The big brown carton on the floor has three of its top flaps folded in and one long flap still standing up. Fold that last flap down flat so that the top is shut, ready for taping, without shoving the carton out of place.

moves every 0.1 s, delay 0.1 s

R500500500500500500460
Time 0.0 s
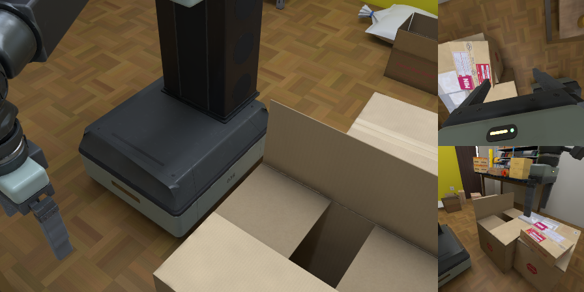C545 R435635342500600500421500562110e437568367

R506500503500500500460
R515500508499500499460
R528500515
R539500521499500498460
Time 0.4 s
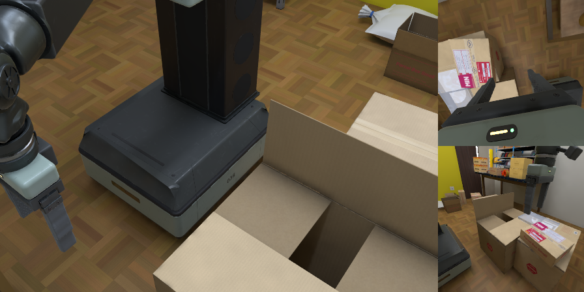C545 R441635345501600499422502562070e442568370

R546500524498500498460
R549499526498500497460
R551499526498500497470
R551499526499500497500
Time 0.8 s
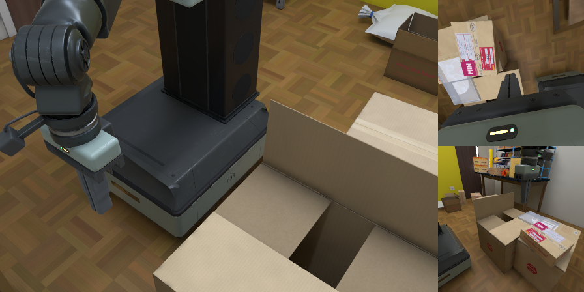C545 R459635354504600496422505562000e454568380

R551499527499500497500
R551499527498500497500
R551499527498500497500
R551499527499500497500
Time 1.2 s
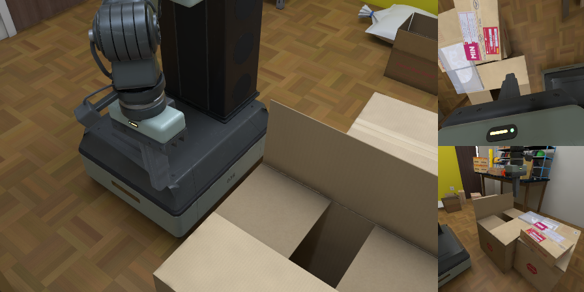C545 R483635367508599493422510562000e474568396

R551499526499500497500
R551499526498500497500
R551499527498499497500
R551499527499499497500
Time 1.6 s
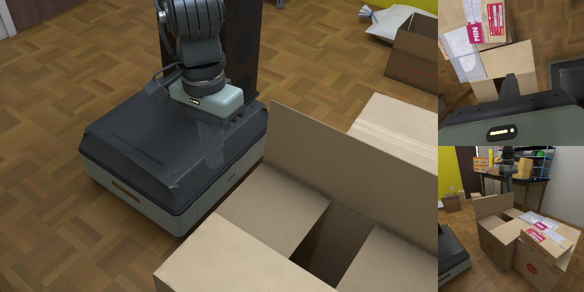C545 R502634377510599491422514562000e487568405

R551499526499500497500
R551498526498500497500
R551498527498500496500
R551498527498500496500
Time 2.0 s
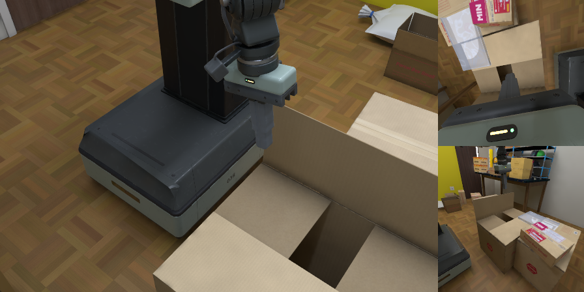C545 R527634389515598488423519561000e507568420

R550498526499500497500
R551498526498500497500
R551498526498500497500
R551498527498500497500
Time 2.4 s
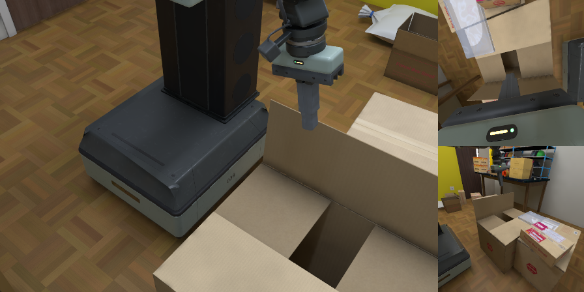C545 R549633400518597485424523560000e523568431

R551498527499499497500
R551498527499499497500
R551497526498500496500
R551497526
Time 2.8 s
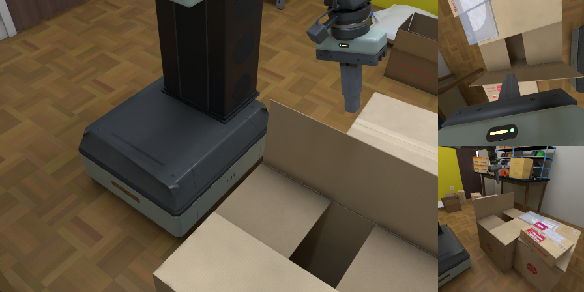C545 R570632411521596482425528559000e539568441

R549497526499500497500
R548498525499500497500
R540498521498499497500
R531498516
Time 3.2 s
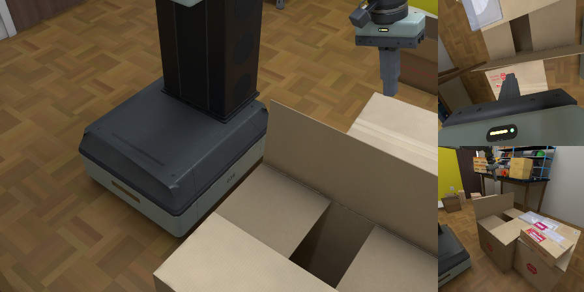C545 R590631421524595480425531559000e555568450

R519499510500500498500
R508499504
hold
hold
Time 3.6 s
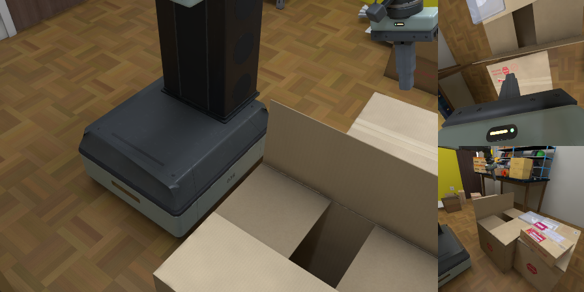C545 R595631424526594479426533559000e558568453

hold
R500501500
R500505500e500505500
R500511500e500511500
R500516500e500517500
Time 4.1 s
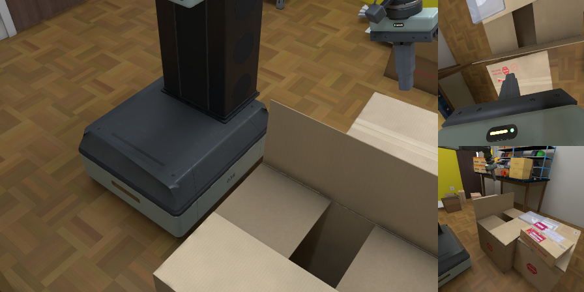C545 R595632424526594480426533559000e558569453

R500521500e501520500
R500526500e502522499
R500529500e503523498
R500528500e502523498
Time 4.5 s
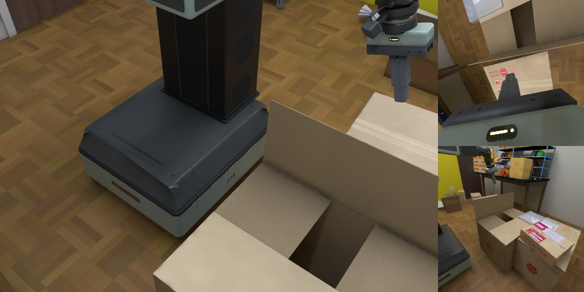C545 R595640424525595480426532559000e559577452

R500528500e501522499
R499527500e500522500
R499527500e500522500
R500528500e501522500
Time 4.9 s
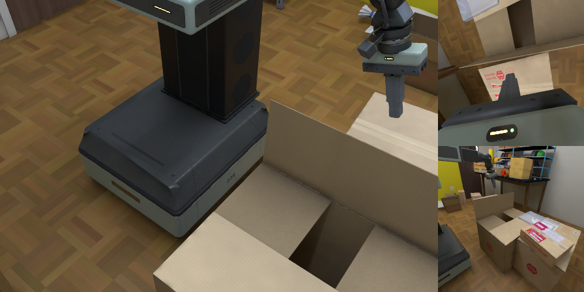C545 R595652424525595481426531559000e559589452

R500528500e501522499
R500527500e501522500
R500527500e500522500
R500527500e501522500
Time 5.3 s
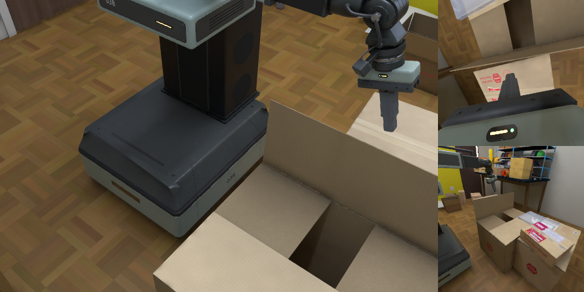C545 R595662424525595481426531559000e559599452

R500528500e501522500
R500527500e501522500
R500527500e501522500
R500527500e500522500
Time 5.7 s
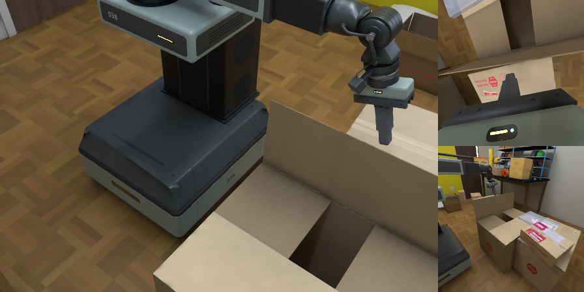C545 R595671424525595481426531559000e559607452

R500527500e500522500
R500524500e499522501
R500519500e497521503
R500513500e498514502
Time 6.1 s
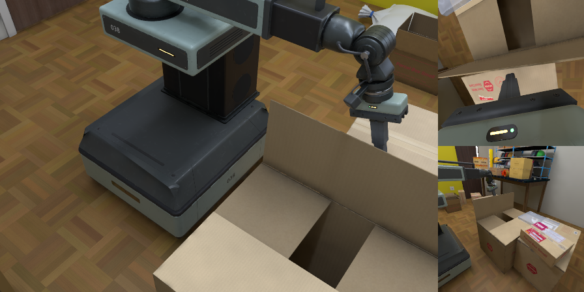C545 R595682424525595480426532559000e558619452

hold
hold
hold
hold
